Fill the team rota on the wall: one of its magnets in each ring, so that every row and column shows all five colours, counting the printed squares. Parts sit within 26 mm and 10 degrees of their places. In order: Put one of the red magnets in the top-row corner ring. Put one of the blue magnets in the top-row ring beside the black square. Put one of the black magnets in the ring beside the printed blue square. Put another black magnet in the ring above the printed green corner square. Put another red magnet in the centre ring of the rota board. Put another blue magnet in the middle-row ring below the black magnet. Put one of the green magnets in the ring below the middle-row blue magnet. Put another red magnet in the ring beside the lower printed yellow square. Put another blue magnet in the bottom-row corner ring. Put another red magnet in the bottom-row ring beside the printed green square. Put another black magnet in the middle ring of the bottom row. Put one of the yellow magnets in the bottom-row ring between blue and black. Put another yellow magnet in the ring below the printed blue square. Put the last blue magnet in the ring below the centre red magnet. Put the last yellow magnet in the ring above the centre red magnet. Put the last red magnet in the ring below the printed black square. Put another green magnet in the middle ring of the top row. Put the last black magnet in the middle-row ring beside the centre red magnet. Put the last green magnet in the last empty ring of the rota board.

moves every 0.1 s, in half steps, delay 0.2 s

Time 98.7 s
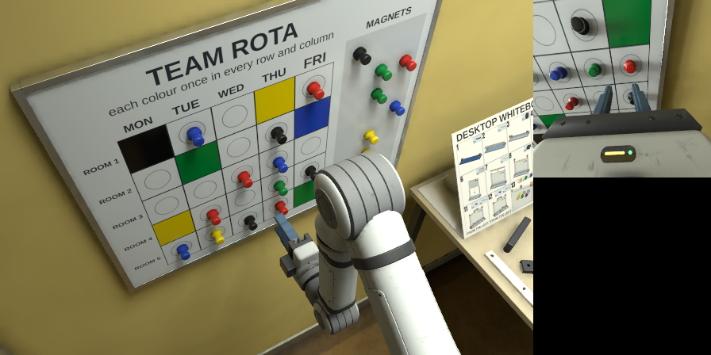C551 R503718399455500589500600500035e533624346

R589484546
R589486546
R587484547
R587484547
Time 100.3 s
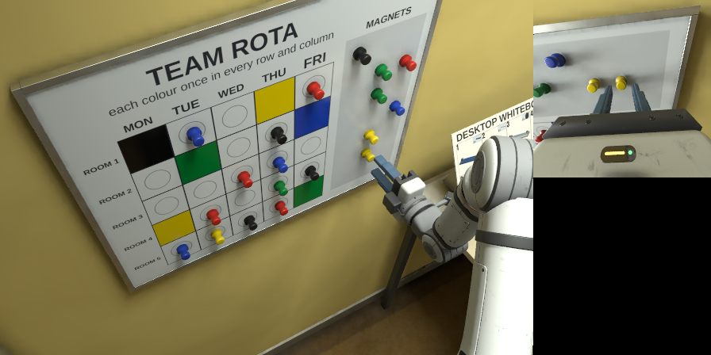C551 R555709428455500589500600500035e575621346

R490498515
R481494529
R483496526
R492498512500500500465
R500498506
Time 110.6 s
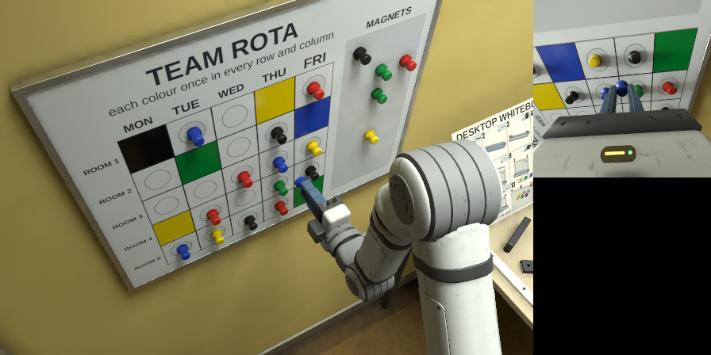C551 R507697400456500590500600500020e537606329

R417524479
R425518502
R450510517
R475502523
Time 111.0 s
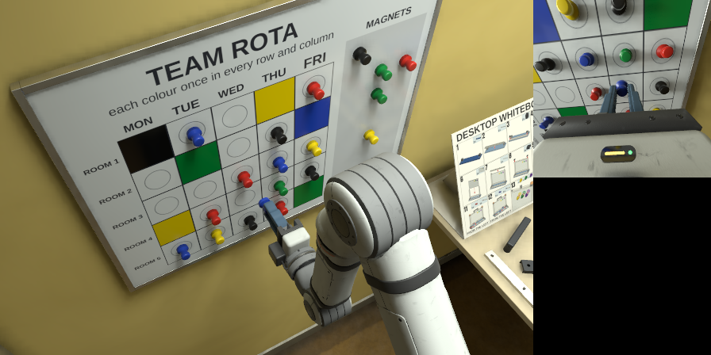C551 R488702394456500590500600500020e522611328

R491498519
R497498511
R498500504
hold
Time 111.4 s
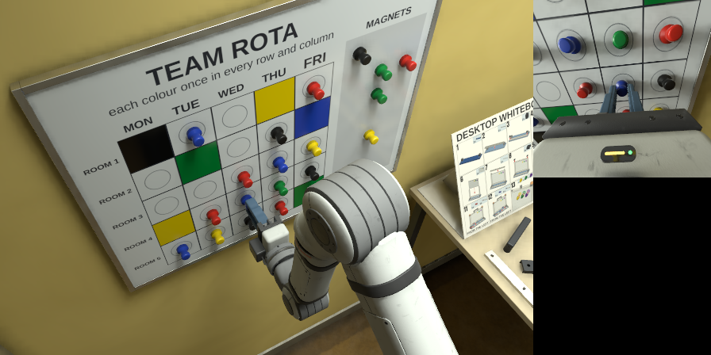C551 R483703398456500590500600499020e521612328

hold
R498500504500500500510
R497500506500500500514
R496500507
R496500507500500500518
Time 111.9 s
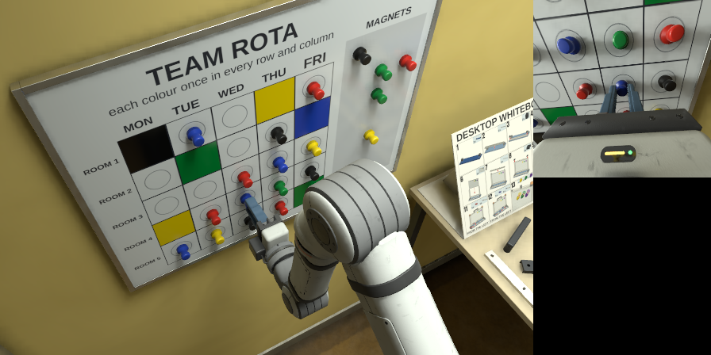C551 R483703398456500590500600500020e521613328

R500498503
R500498503
hold
hold
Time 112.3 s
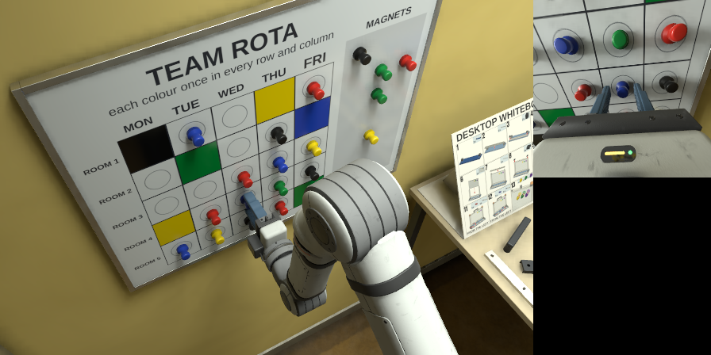C551 R482703400456500590500600500042e521613329

hold
R515500478
R534500460
R558496471
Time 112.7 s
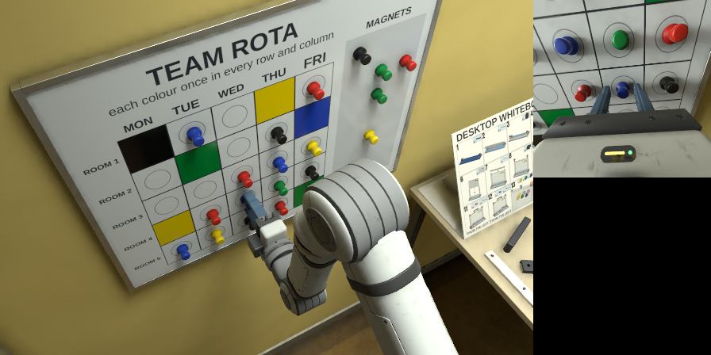C551 R483703398456500590500600500042e521612328

R575492498500500500493
R587490526
R590488541
R593486547
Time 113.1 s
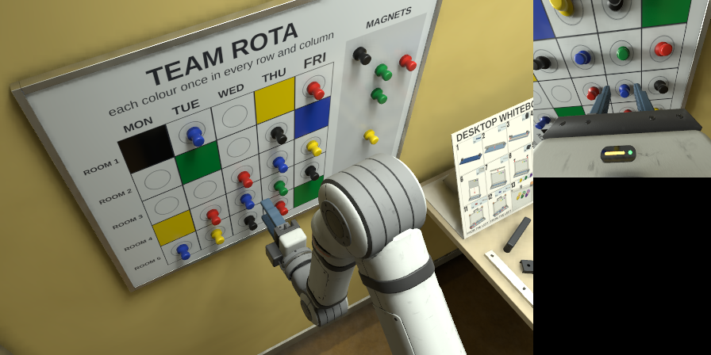C551 R496702396455500590500600500035e531610331

R593486550
R593486550
R592486549
R592486549
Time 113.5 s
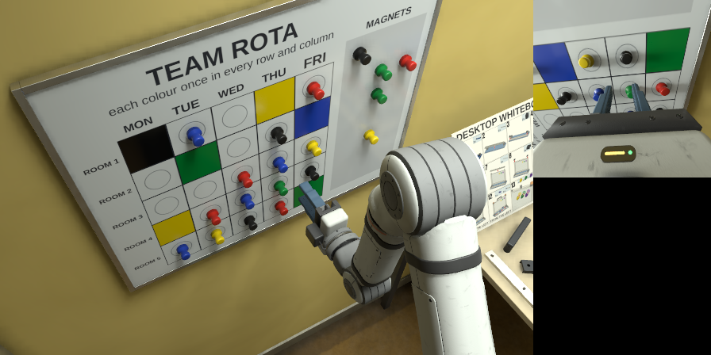C551 R516699406455500589500600500035e549608334

R592486549
R592488549
R590488547
R583488543
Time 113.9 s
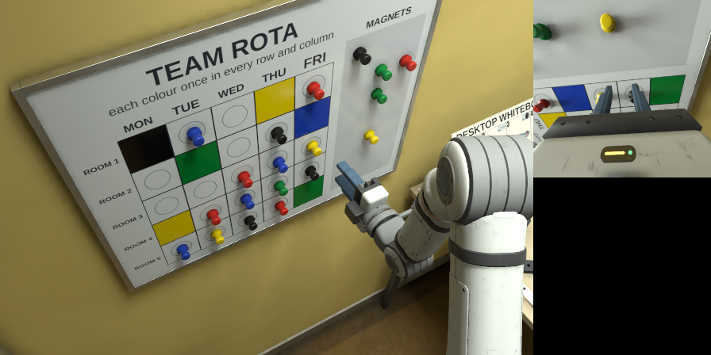C551 R539696418455500589500600500035e564608335

R571490538
R546494531
R520498525
R505498514
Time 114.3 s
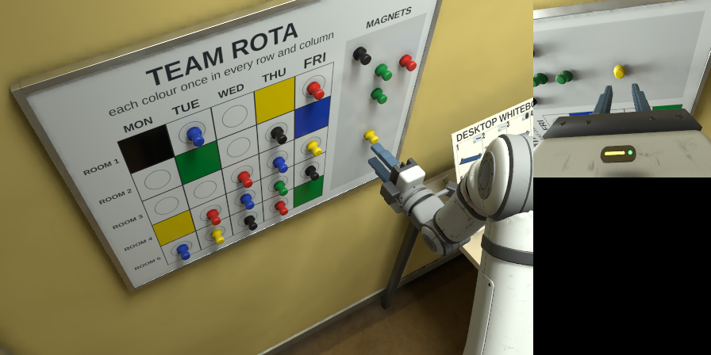C551 R554694426455500589500600500035e573610335

hold
hold
hold
R492498515
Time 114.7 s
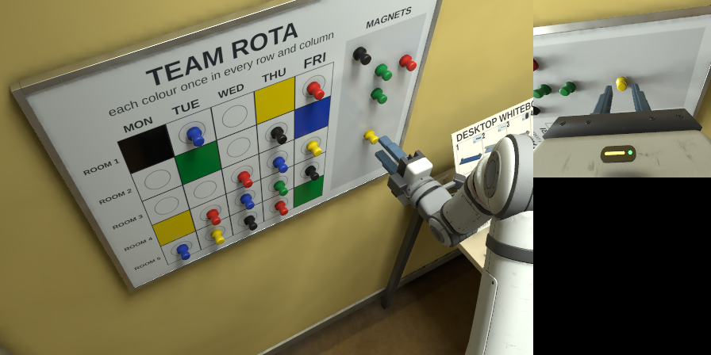C551 R555694428456500590500600500035e573610336

R483496529
R486498526
R492498515500500500465
hold
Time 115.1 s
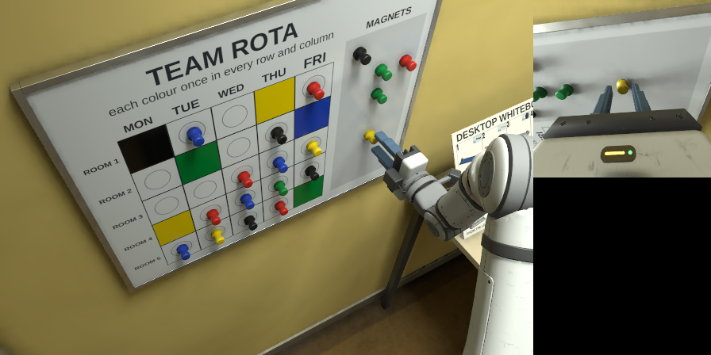C551 R553693433455500590500600500035e571611337

R499500501
hold
hold
hold
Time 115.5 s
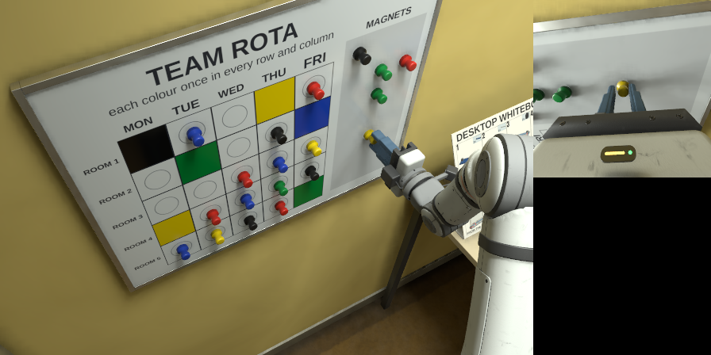C551 R553693434455500590500600500019e571612337

hold
hold
R501500499
R508500488
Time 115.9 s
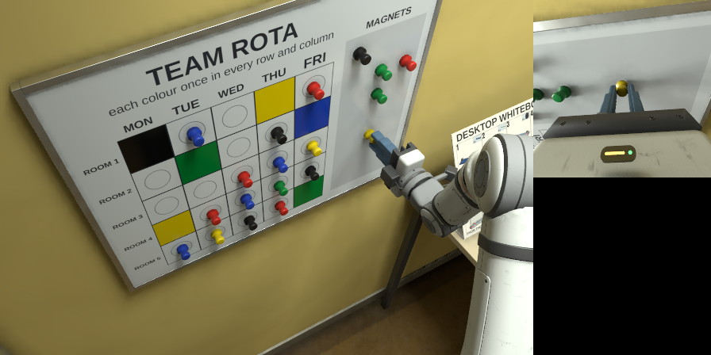C551 R552693434456500590500600500020e571611337

R514500474
R516496458
R513494452
R508496468
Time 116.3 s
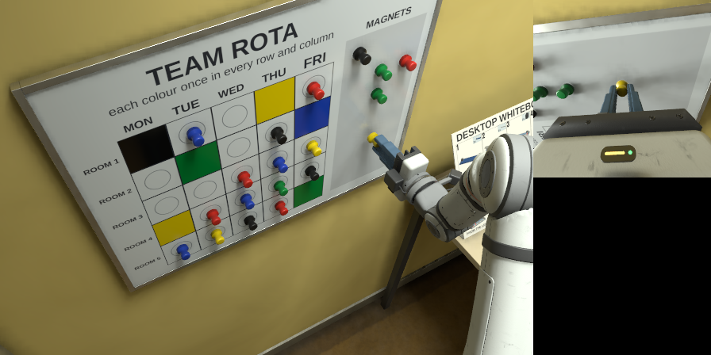C551 R555693427456500590500600500019e573610335

hold
R500500500
hold
R497498497500500500509
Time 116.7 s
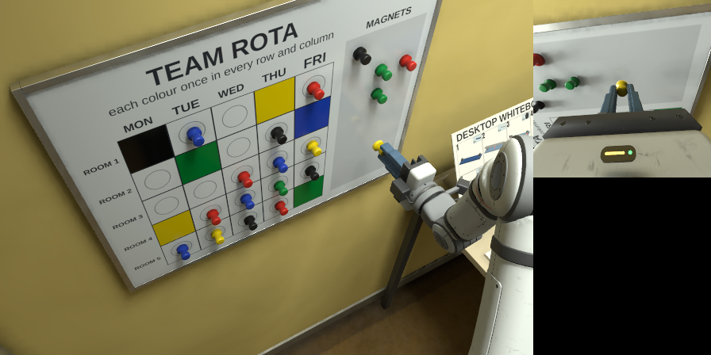C551 R556693424455500590500600500019e573608333

R479490489
R457482480
R435472468
R421464459
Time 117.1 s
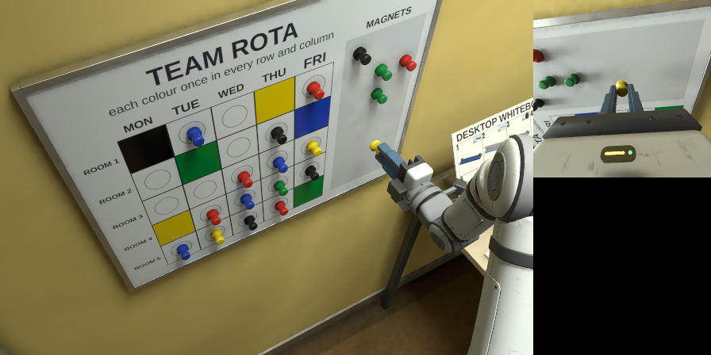C551 R549690421456500590500600500019e570606331

R414462454500500500509
R412462456
R414462457
R414462457
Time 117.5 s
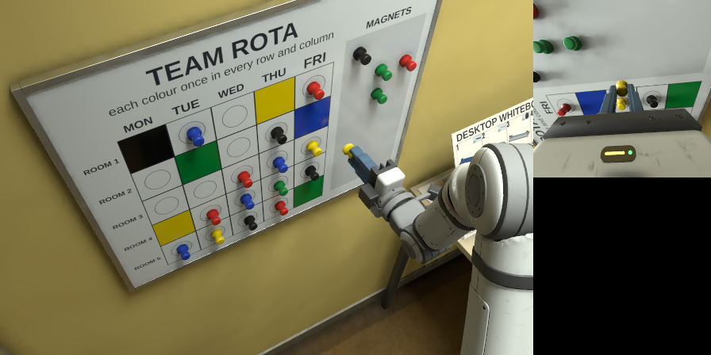C551 R533683413456500590500600499019e559598321

R412462456
R412460456
R415462456
R415462456501498499500
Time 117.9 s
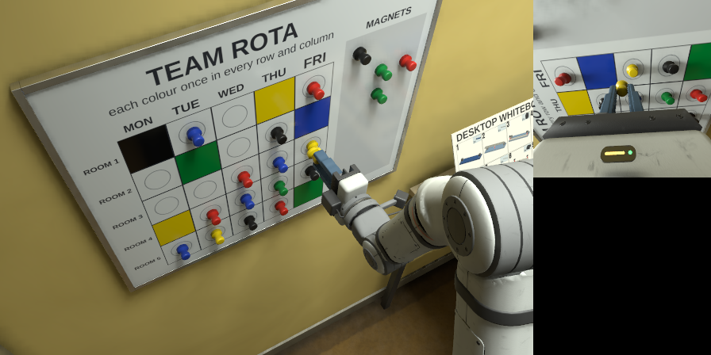C551 R511673402456500590500600499020e549592309

R415462459
R416464463
R420468482
R428476502
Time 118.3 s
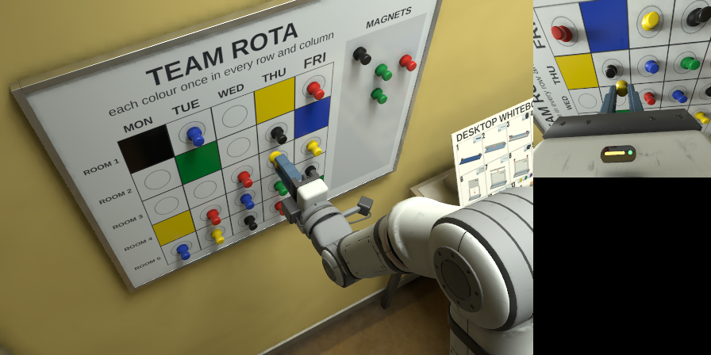C551 R493666394455500589500600500020e544588297

R451486518
R475494523
R491498519
R497500511
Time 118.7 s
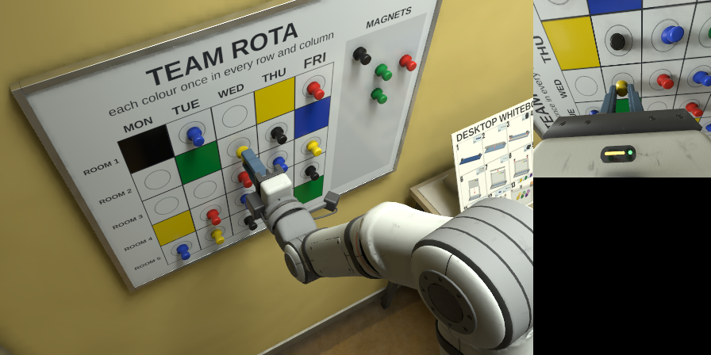C551 R483663397455500589500600500020e541589297

R498500504
hold
hold
R498500504500500500510
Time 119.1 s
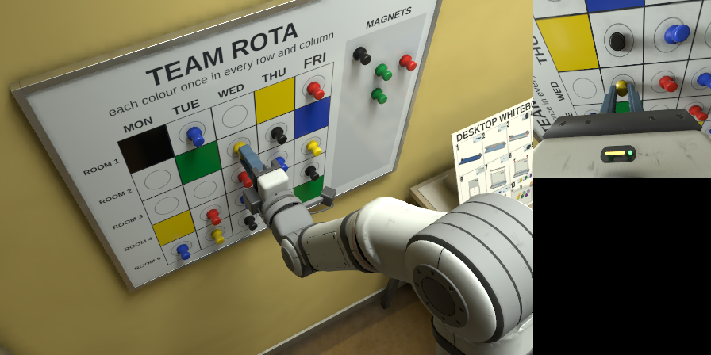C551 R483663398455500589500600500020e540589298

R497500506500500500514
R497500508
R497500508500500500519
R498500504
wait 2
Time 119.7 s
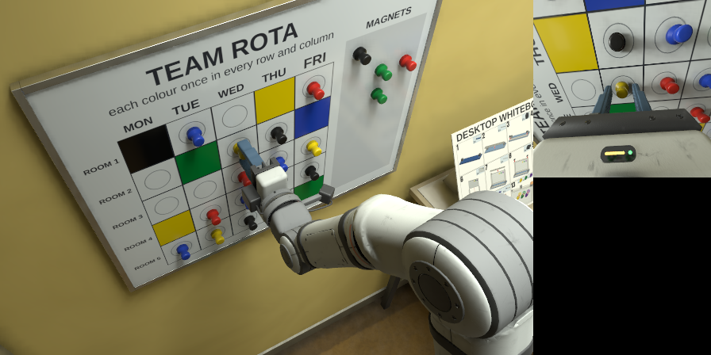C551 R483663400455500589500600500042e540590299

hold
R500500500
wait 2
R515498478
R533496462
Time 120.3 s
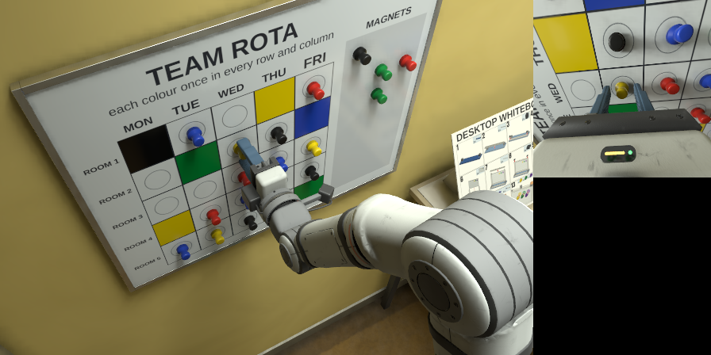C551 R482663400455500589500600500042e540590299

R558492471
R577490497500500500493
R588488527
R595484543
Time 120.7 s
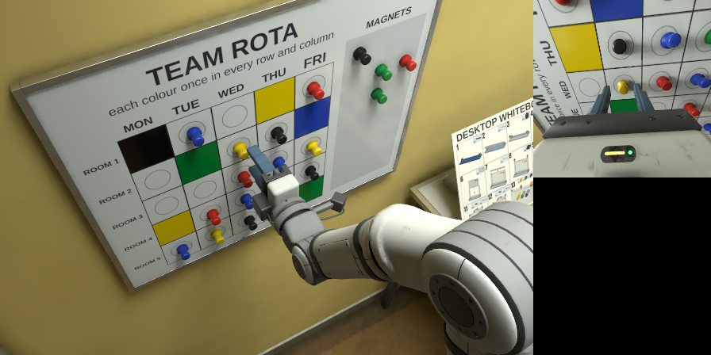C551 R494662395455500589500600500042e546587293

R596482550
R597482552
R597482552
R596484550
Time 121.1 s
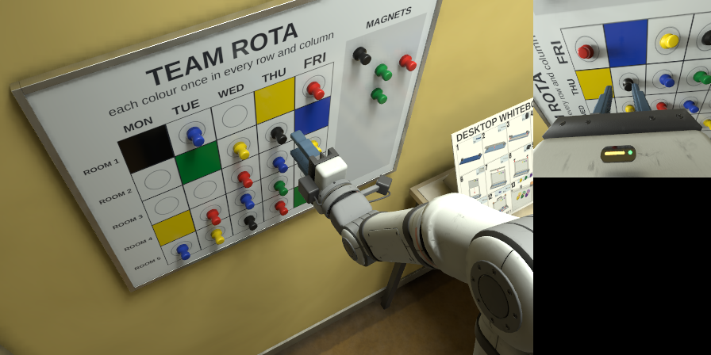C551 R512658404455500589500600500035e554587294

R596482550
R596482553
R597482552
R596482550499502501500
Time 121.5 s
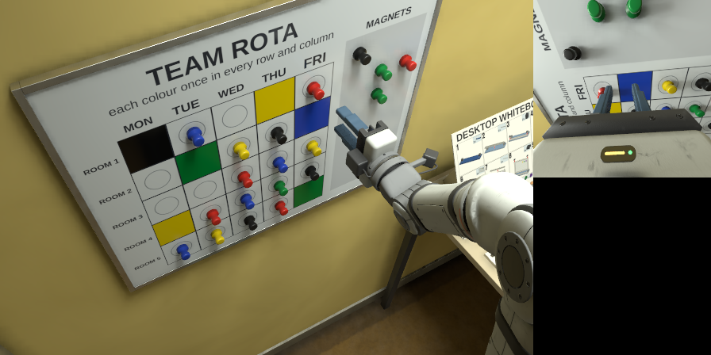C551 R536654416455500589501600500035e560588299

R596482550
R596482550
R587484547
R572488539
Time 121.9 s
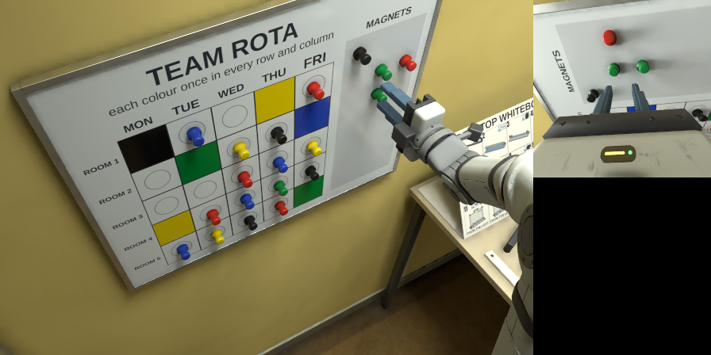C551 R555651426455501589500600499035e567591305

R546492531
R522496523
R507500513
hold
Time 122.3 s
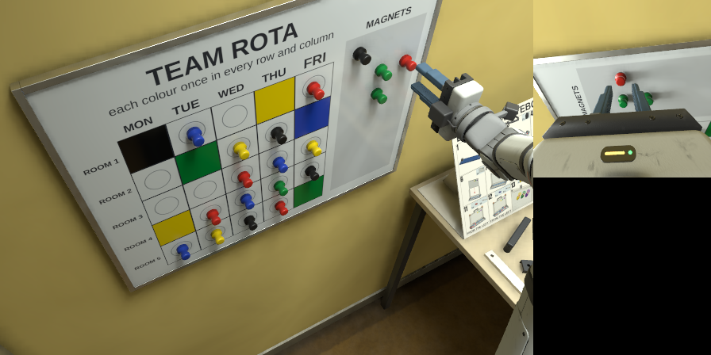C551 R568649434455501589500600499035e572593310

hold
hold
hold
R490496515
R481494529
